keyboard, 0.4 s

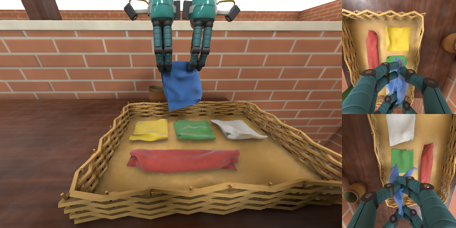R 68 35 350, -5 100 1, 2 1 -100, 0, tips 0 -5 143, 12 3 144, -12 8 146. L -17 35 344, 3 100 0, -2 0 100, 0, tips 0 9 144, 12 -8 146, -12 -8 146. Base. Head 0 29. Camera 260, 0 48 88, 100 0 0

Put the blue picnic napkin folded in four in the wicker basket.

B -2 -18 -0.1
